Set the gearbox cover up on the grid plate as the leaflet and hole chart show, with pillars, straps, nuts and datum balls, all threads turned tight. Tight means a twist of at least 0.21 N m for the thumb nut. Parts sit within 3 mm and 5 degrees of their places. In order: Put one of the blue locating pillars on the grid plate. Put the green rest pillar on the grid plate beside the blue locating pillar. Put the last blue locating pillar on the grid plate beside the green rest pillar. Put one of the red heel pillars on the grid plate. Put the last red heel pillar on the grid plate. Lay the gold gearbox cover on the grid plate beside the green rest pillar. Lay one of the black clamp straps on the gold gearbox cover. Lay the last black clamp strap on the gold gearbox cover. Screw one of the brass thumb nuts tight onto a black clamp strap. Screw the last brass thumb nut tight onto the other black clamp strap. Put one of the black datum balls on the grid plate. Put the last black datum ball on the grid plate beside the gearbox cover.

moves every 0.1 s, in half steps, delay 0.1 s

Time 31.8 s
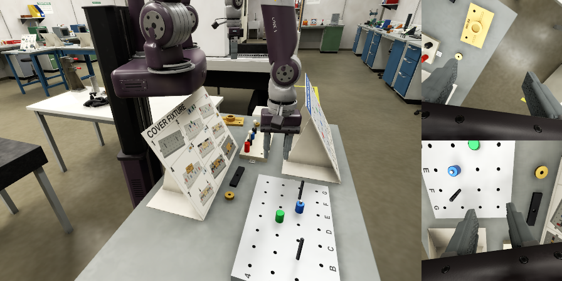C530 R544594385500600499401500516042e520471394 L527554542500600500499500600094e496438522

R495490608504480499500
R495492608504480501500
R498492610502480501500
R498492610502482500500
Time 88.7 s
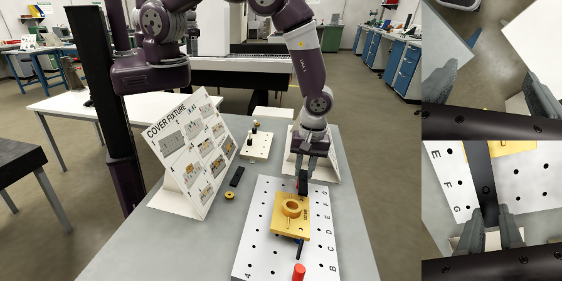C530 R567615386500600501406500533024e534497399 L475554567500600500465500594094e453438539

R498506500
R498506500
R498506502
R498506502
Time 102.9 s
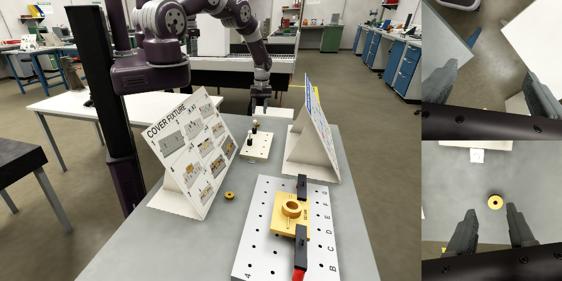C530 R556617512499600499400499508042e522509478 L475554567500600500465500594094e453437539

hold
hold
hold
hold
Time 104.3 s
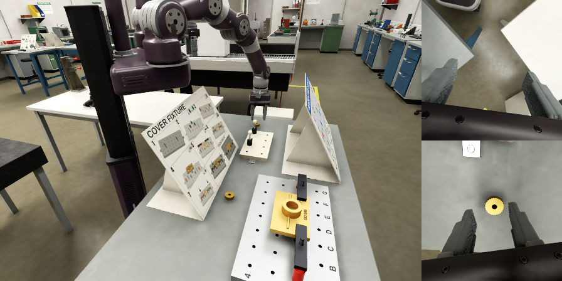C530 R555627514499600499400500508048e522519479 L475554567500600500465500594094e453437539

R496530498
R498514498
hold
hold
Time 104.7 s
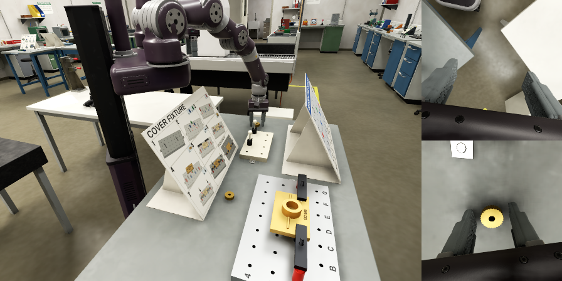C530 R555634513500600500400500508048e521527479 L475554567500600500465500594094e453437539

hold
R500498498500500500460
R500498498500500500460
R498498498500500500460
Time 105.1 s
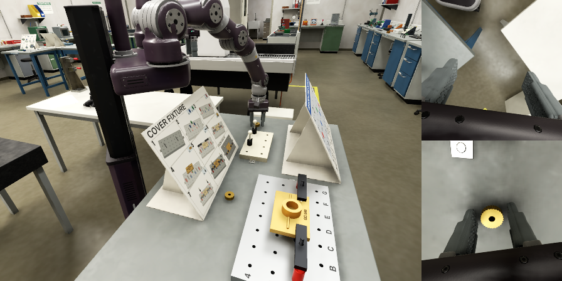C530 R555634514500600500400500508030e521527479 L475554567500600500465500594094e453437539

R498498498500500500490
R498482498500500500490
R498456496500500500490
R499430492
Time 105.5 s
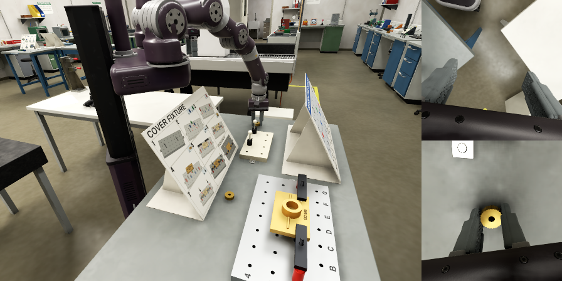C530 R555632514500600500400500508028e521525479 L475554567500600500465500594094e453437539

R496408483
R491400469
R489404451
R486424428
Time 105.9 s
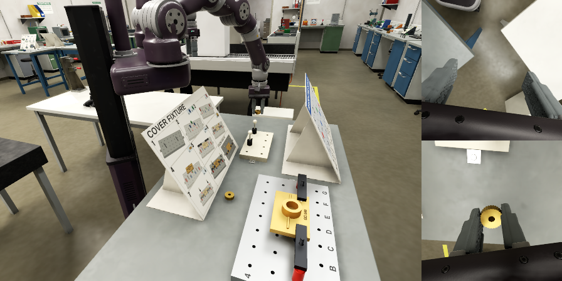C530 R554614509501600501400501508028e521506478 L475554567500600500465500594094e453437539

R480450409
R477474395
R478488391
R478494391
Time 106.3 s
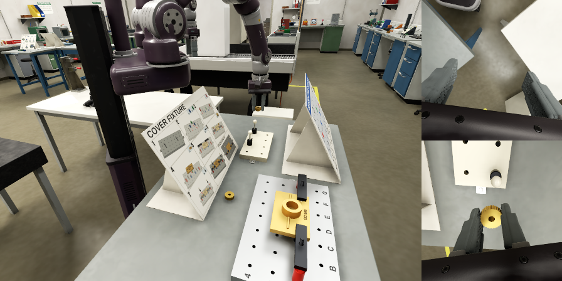C530 R551604490501600501400501508028e521489468 L475554567500600500465500594094e453437539

R476496389500500502500
R476496391
R476496391
R476496391
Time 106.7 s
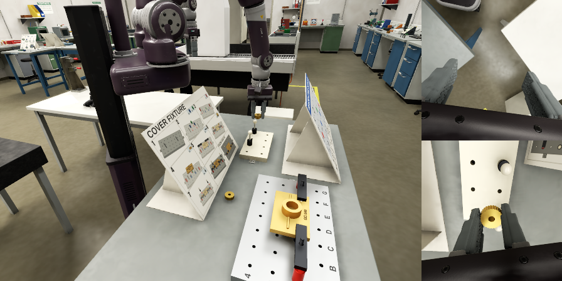C530 R546604468500600501400500508028e523482456 L475554567500600500465500594094e453437539

R476496391e502484430
R476496391e500486428
R476494391e498490425
R480494391
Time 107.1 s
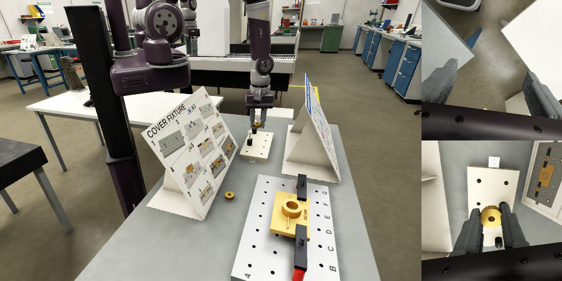C530 R542603445500600501400500508028e524479441 L475554567500600500465500594094e453438539

R482496391
R488496390
R494494389
R504494390
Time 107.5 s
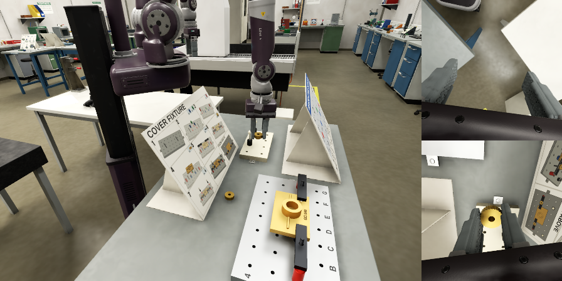C530 R540602422500600501400500508028e523477424 L475554567500600500465500594094e453438539

R512494393
R526492394
R543490400
R558492408
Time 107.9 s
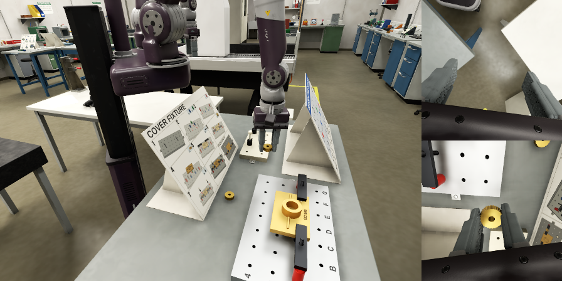C530 R544601399500600501400500508028e522477408 L475554567500600500465500594094e453438539

R570494415
R573504424
R568522431
R550536447
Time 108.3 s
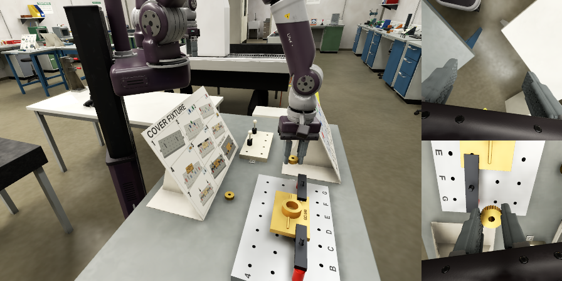C530 R559602383499600501400499508028e526483398 L475554567500600500465500594094e453438539

R527542471
R509534489
R500516498
hold
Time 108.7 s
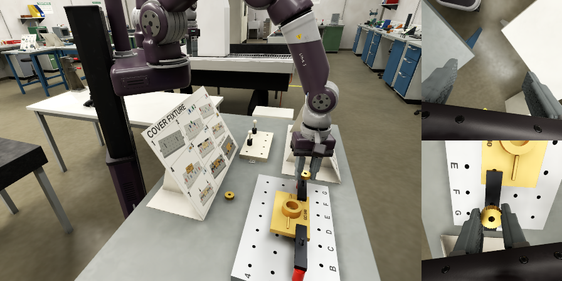C530 R565609377500600500400500508028e530494394 L475554567500600500465500594094e453438539

hold
hold
hold
hold
R496498502
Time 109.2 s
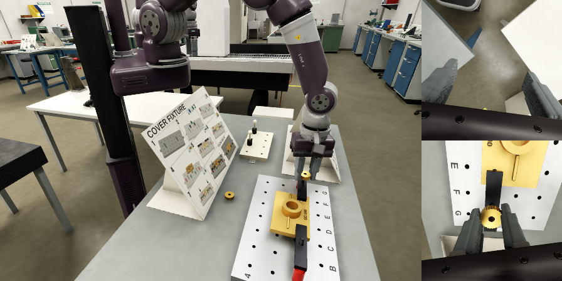C530 R565610377500600500400500508028e530494394 L475554567500600500465500594094e453438539

hold
hold
R498496502
hold
hold
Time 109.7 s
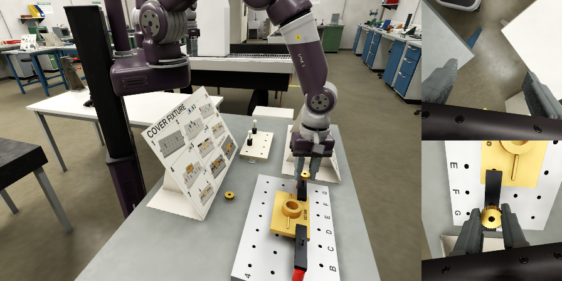C530 R564609377500600500400500508028e530494394 L475554567500600500465500594094e453438539

R498500502
R498504502
R498506502
R498506502
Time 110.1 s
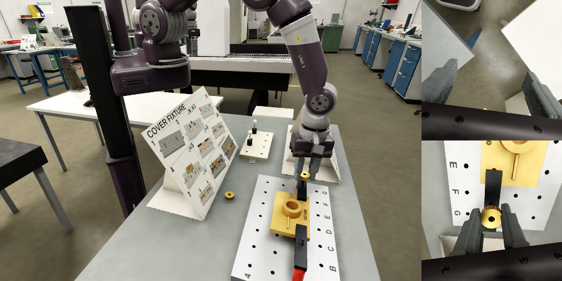C530 R564610377500600500400500508028e530494394 L475554567500600500465500594094e453438539

R498506500
R496506500
R496508500
R498508502
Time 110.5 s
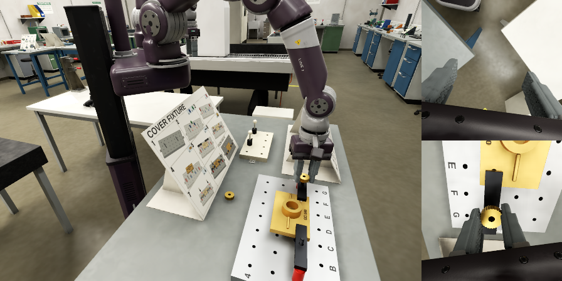C530 R564612377500600500400500508028e530496394 L475554567500600500465500594094e453438539

R498508502
R498506502
R498506500
R498506500
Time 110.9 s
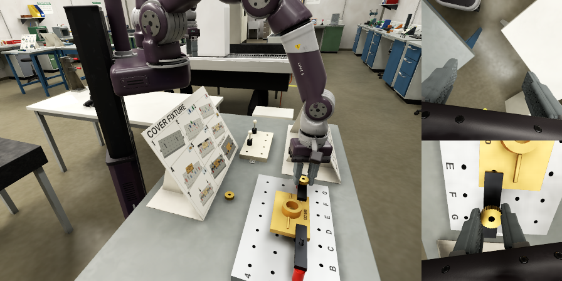C530 R564614377500600500400500508028e531498394 L475554567500600500465500594094e453438539

R498504502
hold
hold
R500502502500544500500
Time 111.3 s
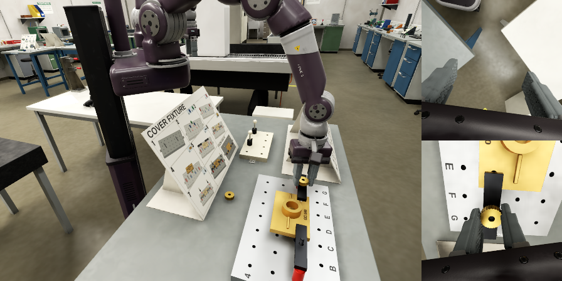C530 R564615377500600500400500508028e531499394 L475554567500600500465500594094e453438539

R500502500500590500500
R500502500500608500500
R500502500500610500500
R498502500498610500500
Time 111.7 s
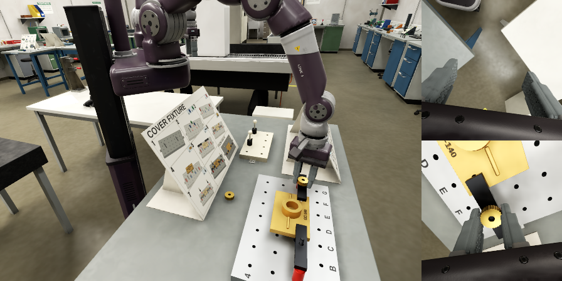C530 R564615377500600500423500564028e531499394 L475554567500600500465500594094e453438539

R498502500498612500500
R498502500498612500500
R498502500500610500500
R498502500500610500500
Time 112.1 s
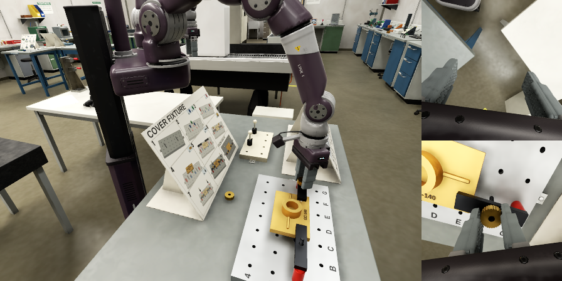C530 R565615377500600500494500600028e531499394 L475554567500600500465500594094e453438539

R498502502498612500500
R498502502498612500500
R498502502500610500500
R498502502500610500500
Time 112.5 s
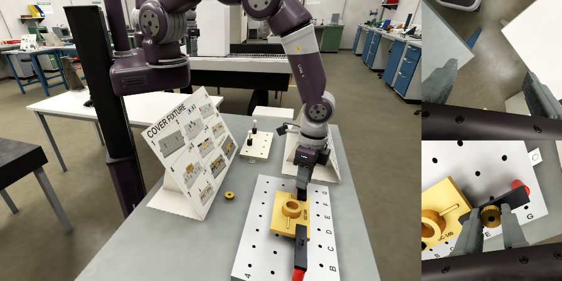C530 R564615377500600500568500573028e531499394 L475554567500600500465500594094e453438539

R498502502498610500500
R498502502498612500500
R498502502500612500500
R498502502500610500500
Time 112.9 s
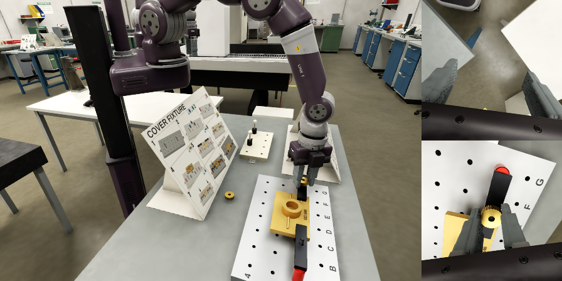C530 R564615377500600499600500501028e531499393 L475554567500600500465500594094e453438539

R498502504500610500500
R498502504500612500500e494506503 Le500498500
R498502504500612500500
R498502504498610500500
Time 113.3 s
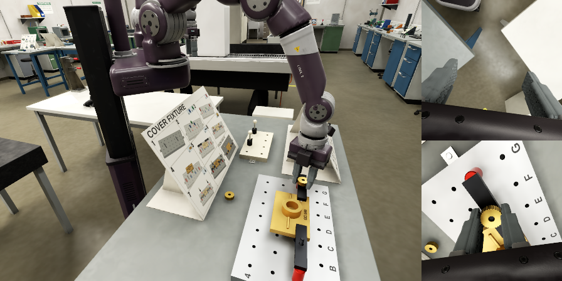C530 R564615377500600500569500428028e530499394 L475554567500600500465500594094e453438539

R498502504498610500500
R500502504500610500500
R500502504500604500500
R500502502498566500500
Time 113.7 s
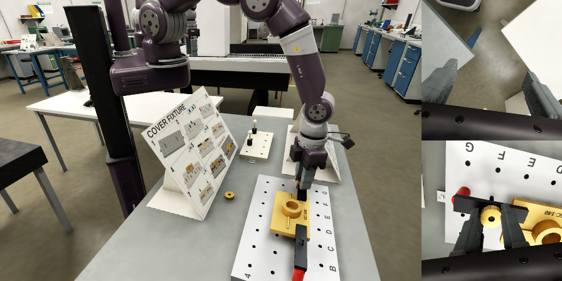C530 R564615377500600500496500400028e530499394 L475554567500600500465500594094e453438539

R500502502500526500500
hold
hold
R500498500
hold
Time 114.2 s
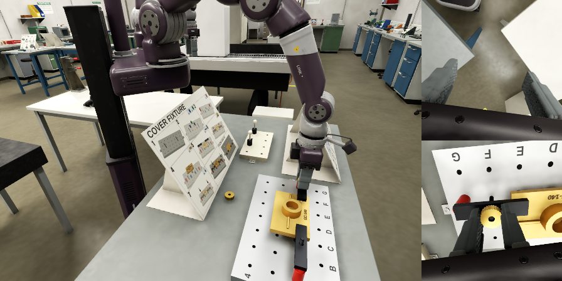C530 R564615377500600500476500403028e530499394 L475554567500600500465500594094e453438539

hold
hold
R498498500
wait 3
R498498500500500500514
hold
hold
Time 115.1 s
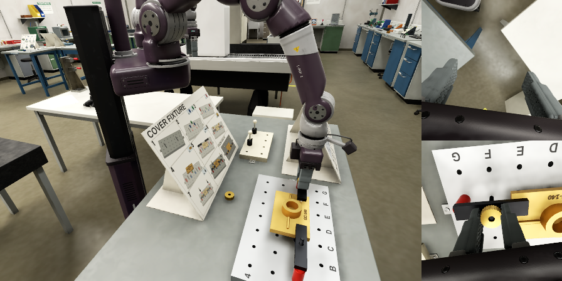C530 R564615377500600501476500403028e530499394 L475554567500600500465500594094e453437539

hold
hold
R498500502500472500500
R498500502500426500500
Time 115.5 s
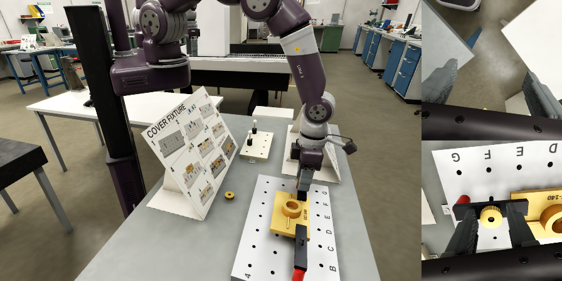C530 R564615377500600500478500402042e530499394 L475554567500600500465500594094e453437539

R498500502500396500500
R498498502500388500500
R498498502500388500500
R500496500502388498500
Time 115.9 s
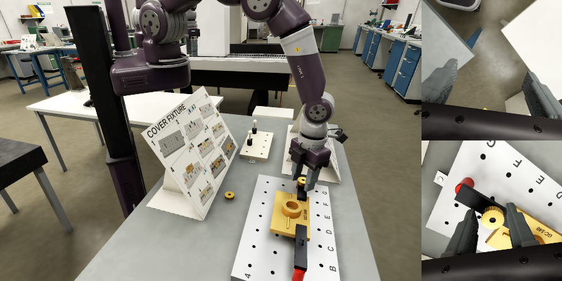C530 R564616377499600499550500414042e530500394 L475554567500600500465500594094e453438539

R500496500502388500500
R498498500500388500500
R498498500500388500500
R498496500502388500500
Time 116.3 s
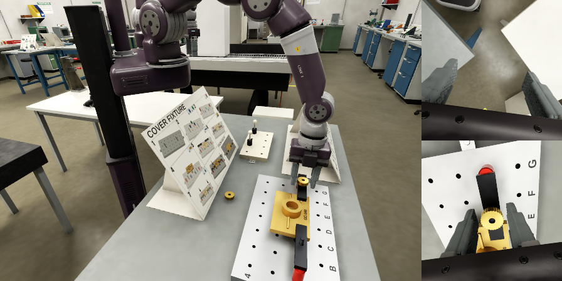C530 R564616377500600499598500479042e531499394 L475554567500600500465500594094e453438539

R498496500502388500500
R498498502502388500500
R498498502500388500500
R498498500500386500500
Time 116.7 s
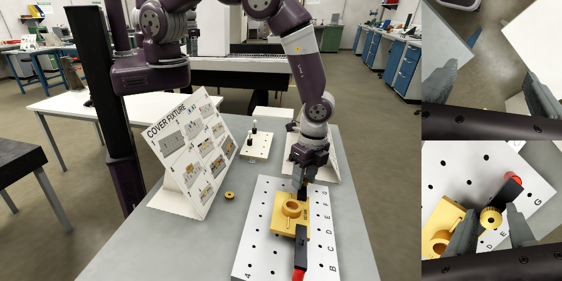C530 R564615377500600500582500558042e531499394 L475554567500600500465500594094e453438539

R498496500500386500500
R496498500502388500500
R498498500502388500500
R498498500500388500500
